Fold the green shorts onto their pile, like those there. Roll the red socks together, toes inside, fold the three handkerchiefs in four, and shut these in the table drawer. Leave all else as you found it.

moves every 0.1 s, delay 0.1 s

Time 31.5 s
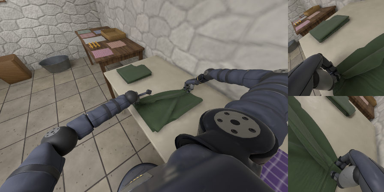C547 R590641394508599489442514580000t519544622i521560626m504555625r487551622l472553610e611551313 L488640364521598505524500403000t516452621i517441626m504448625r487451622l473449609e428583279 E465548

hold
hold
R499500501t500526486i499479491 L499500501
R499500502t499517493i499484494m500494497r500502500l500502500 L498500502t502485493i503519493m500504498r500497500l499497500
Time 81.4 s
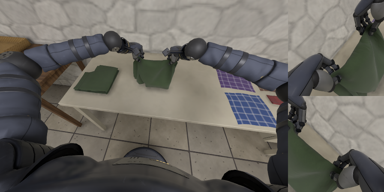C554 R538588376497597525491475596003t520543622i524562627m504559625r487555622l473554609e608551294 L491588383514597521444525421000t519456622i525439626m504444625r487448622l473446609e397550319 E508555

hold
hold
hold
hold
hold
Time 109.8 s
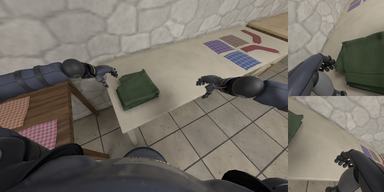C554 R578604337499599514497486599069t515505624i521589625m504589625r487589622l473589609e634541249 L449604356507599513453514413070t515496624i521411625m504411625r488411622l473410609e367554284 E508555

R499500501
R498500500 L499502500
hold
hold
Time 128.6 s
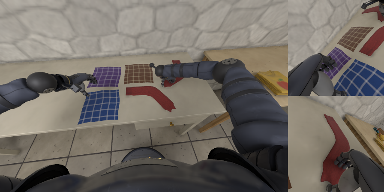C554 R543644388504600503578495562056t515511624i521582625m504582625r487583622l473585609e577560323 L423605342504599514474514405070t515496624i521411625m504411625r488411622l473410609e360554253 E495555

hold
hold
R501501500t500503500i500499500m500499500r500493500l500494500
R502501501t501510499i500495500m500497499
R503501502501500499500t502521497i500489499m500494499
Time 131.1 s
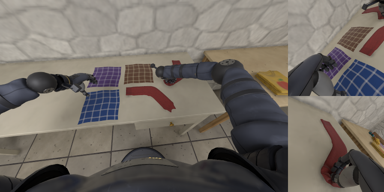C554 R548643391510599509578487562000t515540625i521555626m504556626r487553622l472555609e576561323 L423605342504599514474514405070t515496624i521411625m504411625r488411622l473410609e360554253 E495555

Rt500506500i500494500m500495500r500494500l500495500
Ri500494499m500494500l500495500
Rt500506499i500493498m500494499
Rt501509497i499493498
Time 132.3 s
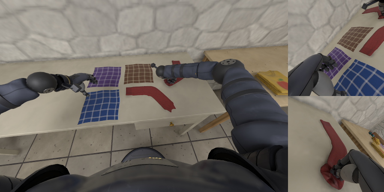C554 R548641392511599508578487562000t513550623i522551626m502548625r487547622l472549609e577560323 L423605342504599514474514405070t515496624i521411625m504411625r488411622l473410609e360554253 E495555

R504476505e504486501
R504476505e503484501
R504477505
R503483504t502493501i499499499m502503500r500504500l501504500
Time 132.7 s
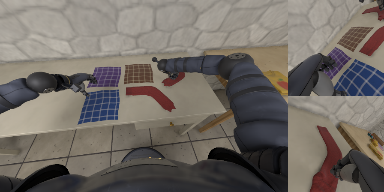C554 R550631394510599509578486562000t513551623i522551626m502548625r487547622l472549609e579553323 L423605342504599514474514405070t515496624i521411625m504411625r488411622l473410609e360554253 E495555

hold
R500499500i499498499l500503500
R500500500t502510495i498489496m500498499
Rt502512494
Rt501504498i499493498m499500500
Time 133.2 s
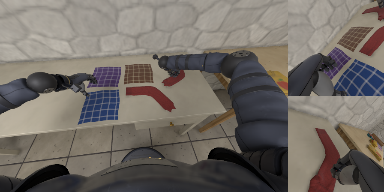C554 R551629395510599508578487562000t514548623i522553626m504548624r487551622l472553609e580553323 L423605342504599514474514405070t515496624i521411625m504411625r488411622l473410609e360554253 E495555

Rt501498500i500496499m500502501
Rt501498500i500497499m500502501
Rt500498500
Rt500500499m499502501
Rt500499500i500499500m499504502r500502500l500502500
R500501500500501500500t499484503i501513503m499517504r500511502l497513503
R501503500499501501500t500462503i502534503m498536504r499530503l498533501
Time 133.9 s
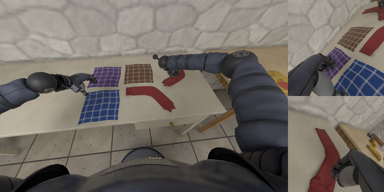C554 R551629395510599508578487562000t514544623i522553627m503552626r487552622l472554610e579553323 L423605342504599514474514405070t515496624i521411625m504411625r488411622l473410609e360554253 E495555

R501504500t500454501i501545499m500538500r500540500l500536498
R501504500499501501500t501467498i498529497m501525498r501529498
R501503500i498513497m502514497l502511496
R501503500i499504498m501508498r501507498l501508497
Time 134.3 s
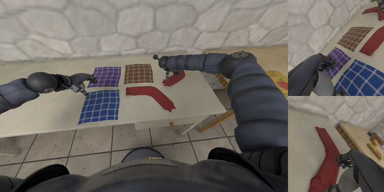C554 R551630395509599507579489560080t515498625i522594628m503591627r487592623l471590609e579554323 L423605342504599514474514405070t515496624i521411625m504411625r488411622l473410609e360554253 E495555

R501503500499501501500t500499500m501504499r500505499
R501503500i500504498
R501503500i499504498
R501503500500500501500i499504498
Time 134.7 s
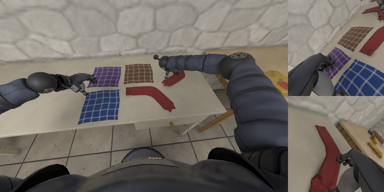C554 R551631395508599506579490560084t515496624i522594628m504597626r488597622l472596606e579554323 L423605342504599514474514405070t515496624i521411625m504411625r488411622l473410609e360554253 E495555

R501503500499501501500i500504498
R501503500499501501500i500504498
R500504501i500504498
R501504501499501501500i500504497
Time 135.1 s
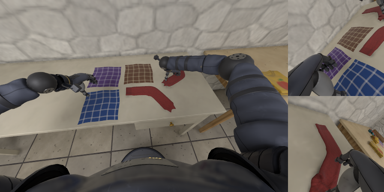C554 R551633395507600505580492559084t515496624i521593628m504597626r488597622l472597606e579556323 L423605342504599514474514405070t515496624i521411625m504411625r488411622l473410609e360554253 E495555

R500503500499501502500
R501503500i500502498
R501503500
R501503500499501501500
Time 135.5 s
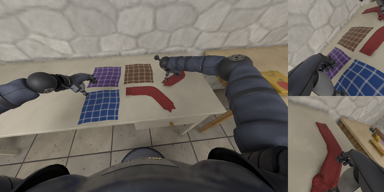C554 R552635395505600504581494559086t515496624i521597625m504597626r488597622l472597606e579557323 L423605342504599514474514405070t515496624i521411625m504411625r488411622l473410609e360554253 E495555

R501503500
R501503500
R501503500499500501500
R500503500499501501500
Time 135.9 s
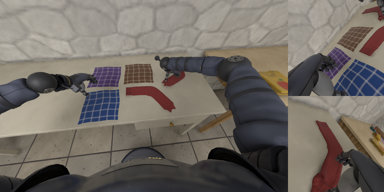C554 R552636395504600503581495558086t515496624i521597625m504597626r488597622l472597606e579558323 L423605342504599514474514405070t515496624i521411625m504411625r488411622l473410609e360554253 E495555

R501503500499501501500
R501503500
R501503500500501501500
R501504500500501501500
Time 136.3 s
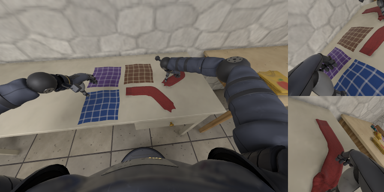C554 R552637395503600501582497557086t515496624i521597625m504597626r488597622l472597606e579558323 L423605342504599514474514405070t515496624i521411625m504411625r488411622l473410609e360554253 E495555

R501504500499500501500
R500504500499500501500
R500507500
R500509500
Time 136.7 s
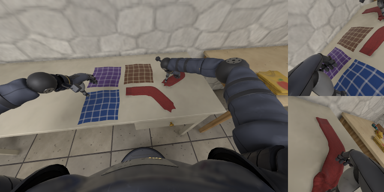C554 R552639395501600500582499557086t515496624i521597625m504597626r488597622l472597606e578560323 L423605342504599514474514405070t515496624i521411625m504411625r488411622l473410609e360554253 E495555

R500509500
R500507500
R500505500
R499504500t500502500i500499500m500501499r500497500l500498501
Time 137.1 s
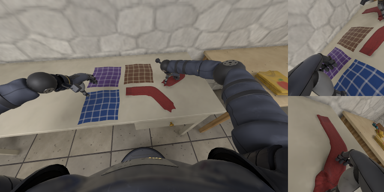C554 R552643395501600500583499556086t515496624i521597625m504597626r488597622l472597606e578562323 L423605342504599514474514405070t515496624i521411625m504411625r488411622l473410609e360554253 E495555

Rt501509502i500496501m500499500r500495500l500497501
R498500499t501520501i500490501m500495500r500495500l500497501
R498500498t502532499i500483501m500491500l500498501
R498501498t502534495i500482500m500490499r500498500
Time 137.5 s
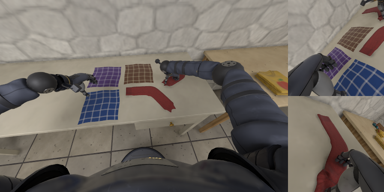C554 R552644395501600501583499556074t515505626i521592626m504596626r488593622l472594607e577562323 L423605342504599514474514405070t515496624i521411625m504411625r488411622l473410609e360554253 E495555

R498501498t502528492i500482497m500486498r500492500l500493502
R497501498i500486497m500487499r500490500
R497500498t499496500i500498499m500495500r500494500l500497501
R498500498t498480505i500507501m500500501r500496500l500496500e499497501
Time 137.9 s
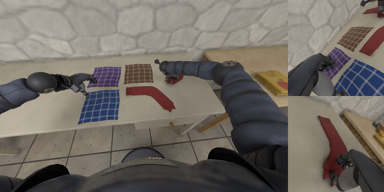C554 R551644394501600500583499556017t517542618i521569624m504578624r488584622l472587610e577562323 L423605342504599514474514405070t515496624i521411625m504411625r488411622l473410609e360554253 E495555

R498499498t498469505i500515501m500506501r500502500l501500500e499496501
R498499498t499481503i500507501m500501501r500497500l500496499
R498500499t499489501i501506500m500502500r499500500l500499499
R498501499t500499500i500499500m500498500r500497500l500497500
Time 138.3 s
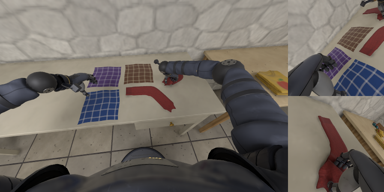C554 R550644393501600501583499556052t515514624i521581625m504581625r488582622l472584609e576561323 L423605342504599514474514405070t515496624i521411625m504411625r488411622l473410609e360554253 E495555

R498500498501500499500m500498500l500499500
R497500498t500504500i500496500m500495500r500496500l500496500
R497500498t500511500i500495500m500498500r500495500l500495500
Rt502524496i500488499m500495499r500495500l500496500
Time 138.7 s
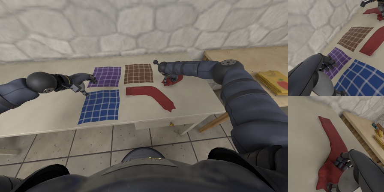C554 R549644393502600501582498557048t515516624i521578625m504578625r487579622l472580609e576561323 L423605342504599514474514405070t515496624i521411625m504411625r488411622l473410609e360554253 E495555

R498500498t503535490i500482497m500491498r500495500l500496500
R498500498t503529490i500483496m500489498r500494500l500494500
R497500498t501514495i500489497m500491499r500492500l500492500
Rt499498502i500496500r500492500l500492500
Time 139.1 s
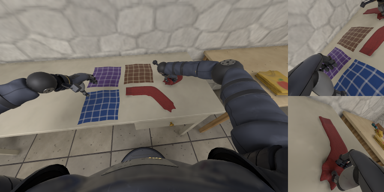C554 R548644392502600501583498556003t517548617i521562623m504568623r487571622l472574609e576561323 L423605342504599514474514405070t515496624i521411625m504411625r488411622l473410609e360554253 E495555

Rt499493504i500498501m500498501r500494500l500494500
R500500500t499491504i500499501r500495500l500495500
Rt499492503i500501500r500496500l500496500
Rt499494503i500502501m500500501r500497500l500497500
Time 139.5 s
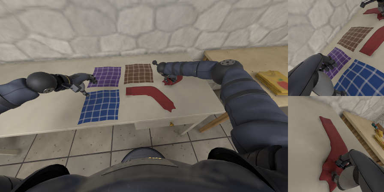C554 R547644391502600501582498556008t516540621i521561624m504565624r487563622l472565609e576561323 L423605342504599514474514405070t515496624i521411625m504411625r488411622l473410609e360554253 E495555

Rt499495502
Rt500496502r500499500l500499500
Rm500499500r500498500l500498500
hold
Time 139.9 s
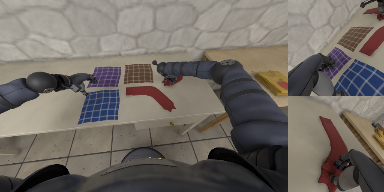C554 R547644392502600501582498556015t515534624i521563625m504565625r487560622l472562609e576561323 L423605342504599514474514405070t515496624i521411625m504411625r488411622l473410609e360554253 E495555

Rt500499500
Rr500499500l500499500
hold
Rt500499500
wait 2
Rt500498500r500501500
Rt500498501r500502500l501502500
Rt500499500r500501500l501501500
Rt501513496i500494498m500497499
Rt503525490i499487496m500494498r500499500l500499500
R500500500t503529487i499485495m500492497
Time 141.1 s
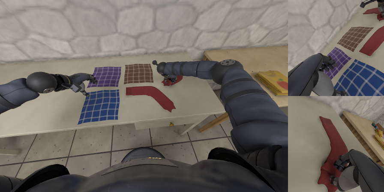C554 R547644392502600501582498556007t516540622i521559624m504563624r487560622l473562609e576561323 L423605342504599514474514405070t515496624i521411625m504411625r488411622l473410609e360554253 E495555

Rr500499500
Rt503520490i499486495m500495499r500498500l500499500
R500499500t503520490i499484494m501495499l500498500
Rt503521489i500483494m501494498r500498500l500497500
R500499500t504521489r500498500
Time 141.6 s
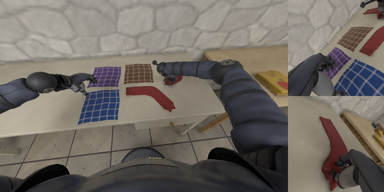C554 R547643392502600501582498556000t515546620i520560625m504558624r487558622l473560609e576561323 L423605342504599514474514405070t515496624i521411625m504411625r488411622l473410609e360554253 E495555

Ri500482493m500493497r500498500l500498500
R500499500t503521489r500498500
Rl500499500
R503489503501499499500t503522489i497482493m500493498l500499500
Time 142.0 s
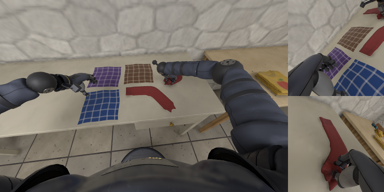C554 R547643392502600501582498556000t516547620i523559625m504558623r487555622l472557609e576561323 L423605342504599514474514405070t515496624i521411625m504411625r488411622l473410609e360554253 E495555

R509473510502498497500r500499500
R511462513502497497500t503522488l500499500
R510460512502496497500i499480492m501492497r500498500l500499500e509477499
R507459511503495496500t504522487l500499500e508475498
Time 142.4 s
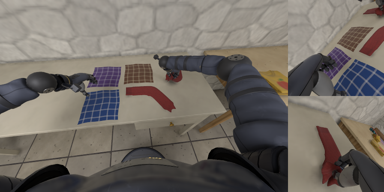C554 R551629396506600505580492560000t515548621i521560625m504557624r487554622l472556609e579553323 L423604342504599514474514405070t515496624i521411625m504411625r488411622l473410609e360554253 E495555

R503458509503495496500e506476498
R500457507503494497500t503523487i497480492l500499500e507477497
R499457505503493497500e508478496
R499468503502495497500e506484496
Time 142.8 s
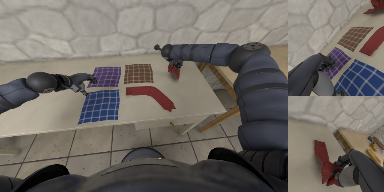C554 R552610400511599510573485566000t515548621i521560626m504557624r487553622l472555609e582543322 L423605342504599514474514405070t515496624i521411625m504411625r488411622l473410609e360554253 E495555

R499486501501498499500i499479492e501492499
R500498500
Rm501492497
Rr500499500l500499500
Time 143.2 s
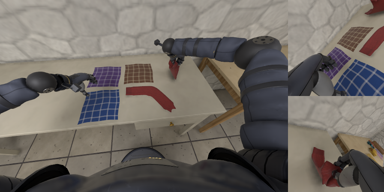C554 R552607400511599511572484568000t516547621i522559626m504557625r487553622l472555609e583541321 L423604342504599514474514405070t515496624i521411625m504411625r488411622l473410609e360554253 E495555

R500496500501499500500t503524486
R500480502502496498500m500492496
R500464503503494497500
R499457503503493497500
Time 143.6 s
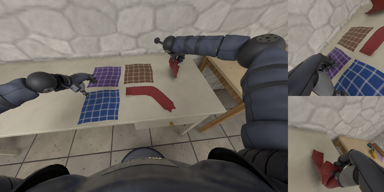C554 R552598401513598514568481571000t516547621i522559626m504556625r487552622l472554609e585538320 L423604342504599514474514405070t515496624i521411625m504411625r488411622l473410609e360554253 E495555

R499457501503492497500e508477492
R499457500503490497500
R499458499503488498500
R497461498504487498500
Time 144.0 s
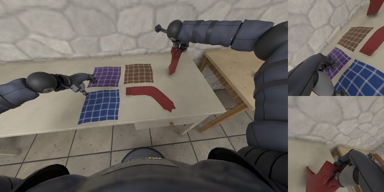C554 R551580402515597521556475579000t516547621i522559626m504556625r487552622l472554609e589529316 L423605342504599514474514405070t515496624i521411625m504411625r488411622l473410609e360554253 E495555

R495462498504486498500
R493462497504485499500e513486488
R491462496504485499500e512485487
R489463495504485499500e510486488
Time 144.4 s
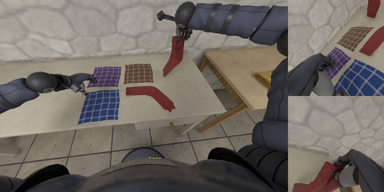C554 R548563401511595530537468587000t516547621i522559626m504556625r487552622l472554609e595523311 L423605342504599514474514405070t515496624i521411625m504411625r488411622l473410609e360554253 E495555

R487465494503485499500
R487466493503485498500
R489469494503487498500
R494481496502492499500
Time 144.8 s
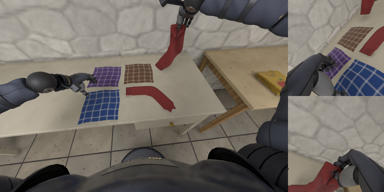C554 R543550399507593535518464591000t516547621i522559626m504556625r487552622l472554609e598519307 L423604342504599514474514405070t515496624i521411625m504411625r488411622l473410609e360554253 E495555

hold
hold
R500501501500500501500
hold
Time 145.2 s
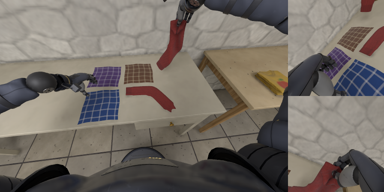C554 R542547398506593537514463592000t516547621i522559626m504556625r487552622l472554609e599519306 L423604342504599514474514405070t515496624i521411625m504411625r488411622l473410609e360554253 E495555

hold
hold
hold
hold
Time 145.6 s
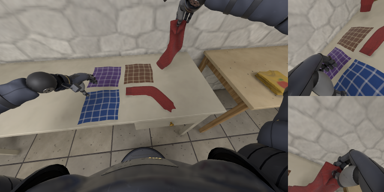C554 R542547398506593537514463592000t516547621i522559626m504556625r487552622l472554609e599519306 L423604342504599514474514405070t515496624i521411625m504411625r488411622l473410609e360554253 E495555

hold
hold
hold
hold
